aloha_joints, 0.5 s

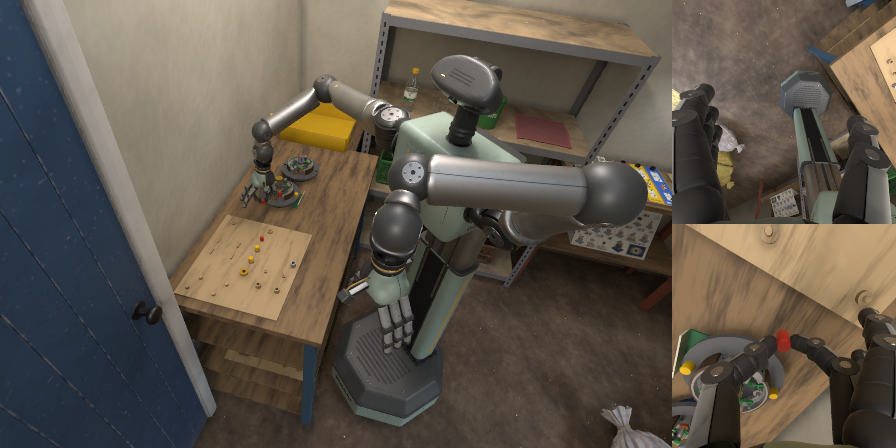R joints 74 88 -97 96 -64 -4 108, 389 -577 103, 6 -2 -100, 98 -20 6, 9, tips 0 -15 144, 23 78 145, 0 12 146, -23 80 144. L joints 155 32 -138 101 -78 49 -129, 494 265 508, 0 0 -100, 0 -100 0, 126, tips 0 76 145, 23 -74 147, 0 -74 147, -23 -74 147. Torso joints 845. Base. Camera 809 547 1135, -42 -58 -70, -85 52 8
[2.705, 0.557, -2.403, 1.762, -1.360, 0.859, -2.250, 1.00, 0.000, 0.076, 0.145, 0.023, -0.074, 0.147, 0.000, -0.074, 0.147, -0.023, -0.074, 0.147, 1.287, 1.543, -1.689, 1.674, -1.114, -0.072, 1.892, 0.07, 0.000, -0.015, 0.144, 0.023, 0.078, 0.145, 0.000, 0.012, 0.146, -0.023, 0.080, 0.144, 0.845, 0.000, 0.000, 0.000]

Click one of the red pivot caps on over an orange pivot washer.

[2.703, 0.553, -2.406, 1.754, -1.361, 0.862, -2.256, 1.00, 0.000, 0.076, 0.145, 0.023, -0.074, 0.147, 0.000, -0.074, 0.147, -0.023, -0.074, 0.147, 1.372, 1.865, -1.622, 1.664, -1.267, 0.039, 1.517, 0.00, 0.000, -0.005, 0.141, 0.023, 0.078, 0.146, 0.000, -0.002, 0.140, -0.023, 0.078, 0.145, 0.844, 0.000, 0.000, 0.000]
